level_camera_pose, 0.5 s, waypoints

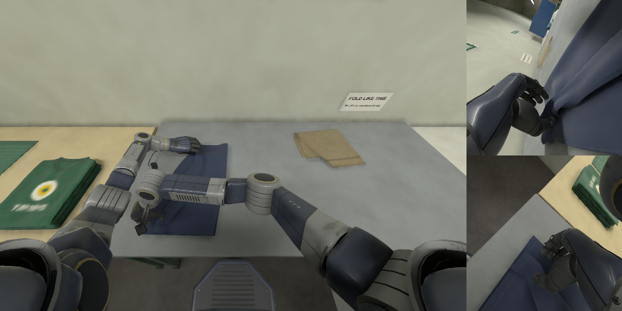R -293 604 192, 18 98 1, -98 18 -7, 36, tips 15 22 124, 21 73 125, 4 73 125, -12 73 122, -28 75 109. L -198 604 530, 38 82 43, -92 37 10, 35, tips 15 -22 125, 21 -72 125, 4 -72 125, -13 -73 122, -28 -75 109. Base. Head 0 50. Camera 1494, 0 77 64, 100 0 0
R427651298518598501402518493036t500500500i500500500m500500500r500500500l500500500 L450651382538582543408537510035t500500500i500500500m500500500r500500500l500500500 B500500500 E500500

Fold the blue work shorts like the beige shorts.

R421646298508600501401508493046t500495500i500505500m500505500r500505499l500505500 L443646382538582542408537510047t500506500i500496500m500495500r500495500l500496500
